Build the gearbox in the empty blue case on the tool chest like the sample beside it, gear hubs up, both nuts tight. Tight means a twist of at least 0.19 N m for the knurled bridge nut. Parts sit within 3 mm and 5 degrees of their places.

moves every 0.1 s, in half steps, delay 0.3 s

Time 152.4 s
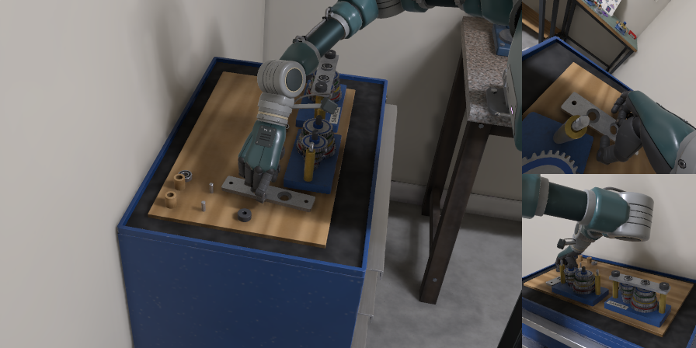C539 R510703488500600499468499405029t516516607i516578608m506543574r490540566l479539559e570630568

Rt500503499i500497499
Rt500506498i501495498m500500497r500500498l500501498
Rt501511496i502490495r500500497l501500497
Rt501512497i502489496m500500497
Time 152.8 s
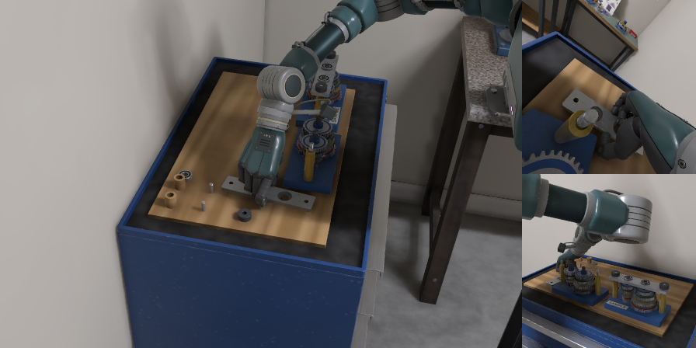C539 R510706488500600499468499405020t517522606i517571608m506543574r490540566l479539559e570632568

R502498498t501513497i502487496m500500497r500500497l501501497
R502488498t501513496m500500497r500500497l501500497
R502476498t501514496i502486495m500500497
R502452498500504500500m500500497r500500497l500500498
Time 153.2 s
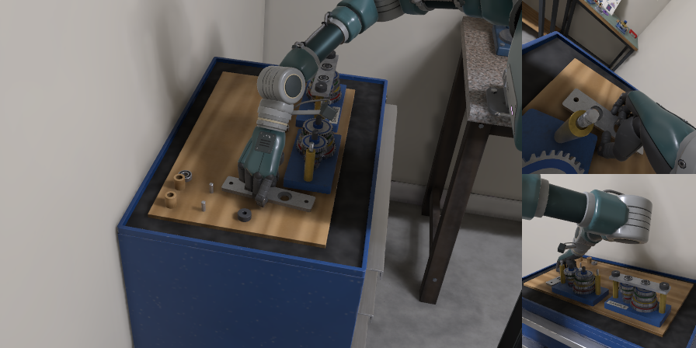C539 R510706488500600499468499405019t517523606i517571607m506543571r490540563l479539557e570632568

R506430500500508500500
R513408511500522500500t501514495m500500497r500501497l500501498e520446533
R521400521500538500500e535438545
R530412532500552500500m500500497e547442547
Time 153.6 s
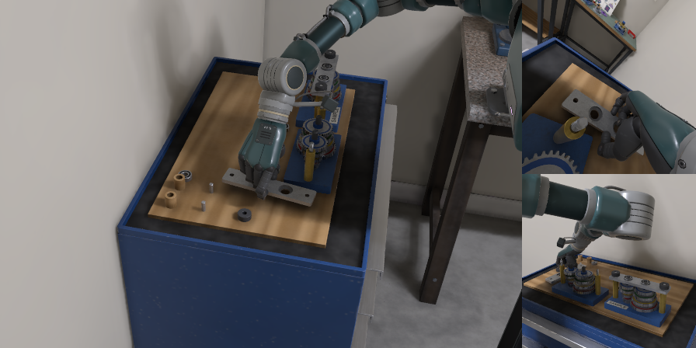C539 R510700489500600499467499406019t517523607i517571607m506543567r490540560l479539554e570630569

R536434537500560500500m500501498r499501499l500501499
R537456539500564500500
R535468539500566500500
R536480537500566498500m500501499r500501499l500501499
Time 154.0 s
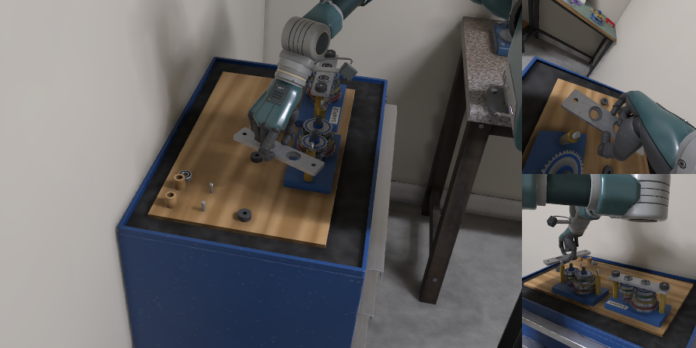C539 R515681494499600499441499419019t517523607i517571607m506543564r491541558l479540552e577618577

R536484537498566500500
R535488539500564500500
R537490539500564500500r500502499
R537494539500564498500
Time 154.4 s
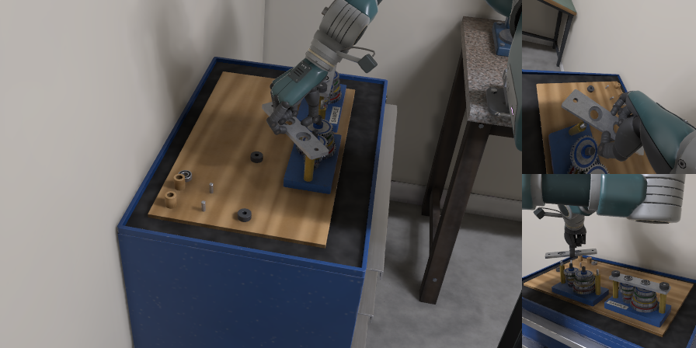C539 R523675503500600499411499454020t517523607i517571607m506545563r490542557l478541551e587616584

R536498537500562498500e512502505
R528508528500550500500
R521514519502536500500
R511512509502520498500
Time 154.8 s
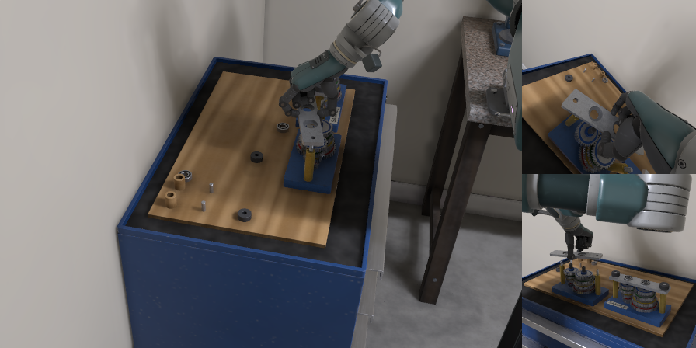C539 R530674512499600499400499498020t517523607i517571607m506545562r490543556l478542550e594618586

hold
hold
hold
R508504497498498498500
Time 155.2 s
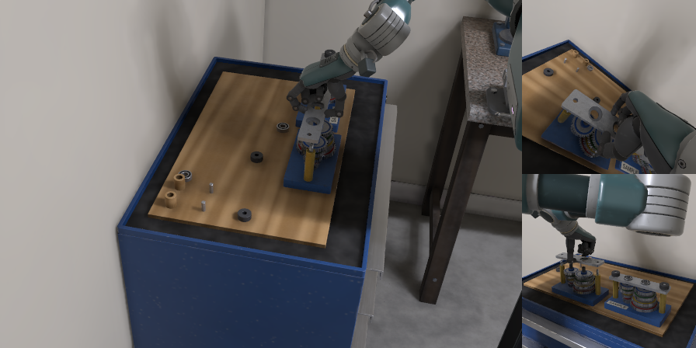C539 R534676516499600499402499520020t517523607i517571607m506545562r490543556l478542550e594620586

R514508497494496498500
R512510499
R506508498
R500508496
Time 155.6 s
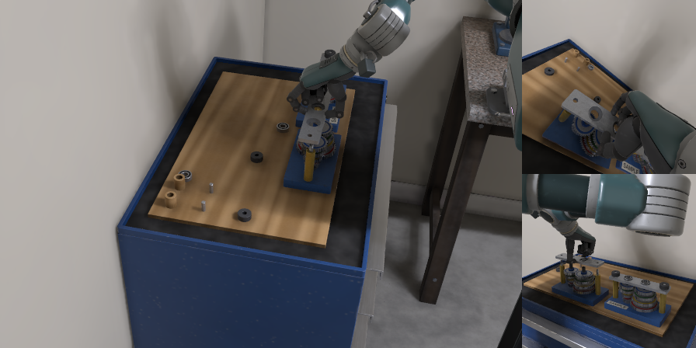C539 R534677516501600498402501520020t517523607i517571607m506545562r490543556l478542550e594620586

R500508496
R500508496
R502508498
hold
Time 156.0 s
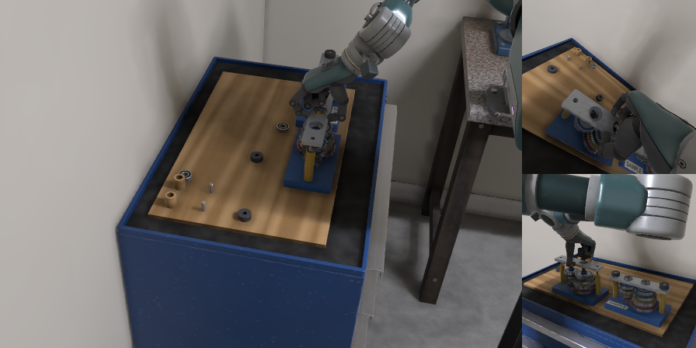C539 R535679516501600497402501519020t517523607i517571607m506545562r490543556l478542550e596621587

hold
hold
R502506496
R502514498
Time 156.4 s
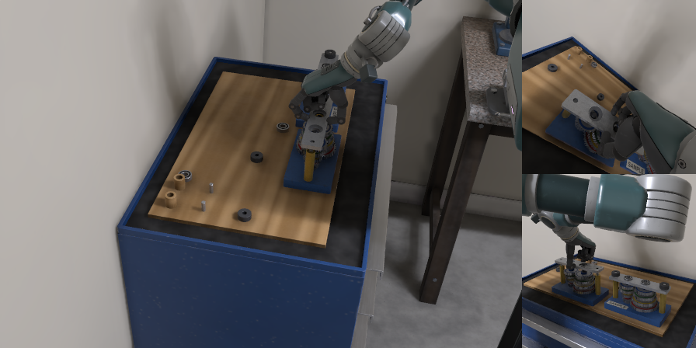C539 R535680516501600497402501519020t517523607i517571607m506545562r490543556l478542550e596622587

R502516498
R500514498
R502508496
R502502496
hold
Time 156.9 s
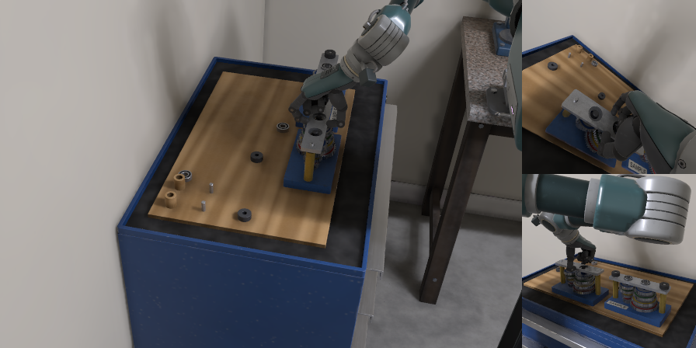C539 R535683516501600497402501519020t517523607i517571607m506545562r490543556l478542550e596623587

hold
Rt500507498i501493498
Rt499500500i500499500
Rt500499500i500501500
Rt500498500i500502500
Rt500498500i500502500
Rt499497500i499503500
Rt499496500i499504500m500499504r500498504l500499503
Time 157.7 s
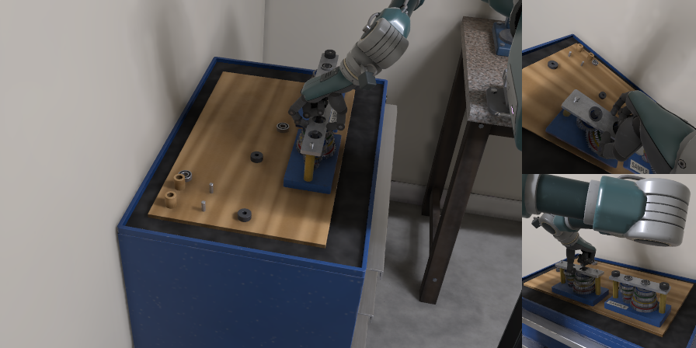C539 R535684516501600497402501519021t517522607i517571608m506545562r490543556l478542550e596623586

Rm500498507r500499503
R502498498m500498508r500498507l501498506
R502484498m500499507r500499504l500499503
R500464496m500500505r500500504
R500454496m500501503r500500502l501499503
